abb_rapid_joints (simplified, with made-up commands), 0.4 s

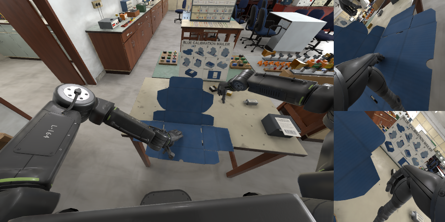R joints 97 59 -114 87 69 -41 43, 615 -357 135, 2 0 -100, 100 -4 2, 48, tips 13 -31 89, 17 28 86, 4 30 85, -8 29 82, -16 31 75. L joints 87 12 -128 113 27 -46 86, 378 -57 3, -3 4 -100, -65 76 5, 81, tips 12 31 89, 17 -110 90, 3 -111 91, -10 -111 88, -26 -106 69. Torso joints 776. Base. Head -4 50. Camera 130 -7 592, 64 -4 -77, -7 -100 0
T_ROB_R: MoveAbsJ [97.4,59.3,-114.4,86.7,68.9,-40.6,43.4], v10, fine, tool0;
T_ROB_R: g_MoveTo 47.8;
T_ROB_R: Set_thumb [12.6,-31.2,88.7];
T_ROB_R: Set_index [16.8,28.3,86.4];
T_ROB_R: Set_middle [4.3,30.1,84.7];
T_ROB_R: Set_ring [-8.1,28.8,82.1];
T_ROB_R: Set_little [-16.5,30.6,75.3];
T_ROB_L: MoveAbsJ [87.0,12.4,-127.7,113.0,27.2,-45.6,85.9], v10, fine, tool0;
T_ROB_L: g_MoveTo 80.6;
T_ROB_L: Set_thumb [12.4,31.4,88.8];
T_ROB_L: Set_index [17.4,-110.3,90.0];
T_ROB_L: Set_middle [3.3,-110.8,90.6];
T_ROB_L: Set_ring [-10.0,-111.4,87.8];
T_ROB_L: Set_little [-26.0,-105.7,69.1];
Set_torso [776.4];
Set_base [0.0,0.0,0.0];
Set_head [-4.0,50.0];

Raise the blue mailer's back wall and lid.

T_ROB_R: MoveAbsJ [96.9,62.4,-114.4,87.6,75.0,-36.9,31.0], v40, fine, tool0;
T_ROB_R: g_MoveTo 55.0;
T_ROB_R: Set_thumb [12.6,-16.2,100.2];
T_ROB_R: Set_index [17.8,63.8,102.9];
T_ROB_R: Set_middle [3.8,61.6,100.7];
T_ROB_R: Set_ring [-10.6,63.8,98.6];
T_ROB_R: Set_little [-21.0,58.6,88.3];
T_ROB_L: MoveAbsJ [87.4,11.2,-128.5,111.7,30.2,-44.5,84.8], v20, fine, tool0;
T_ROB_L: Set_thumb [12.4,31.7,88.5];
T_ROB_L: Set_index [18.0,-109.9,89.8];
T_ROB_L: Set_middle [5.2,-98.5,97.4];
T_ROB_L: Set_ring [-10.6,-111.0,87.2];
T_ROB_L: Set_little [-26.0,-105.8,69.2];
Set_base [0.1,0.1,0.0];
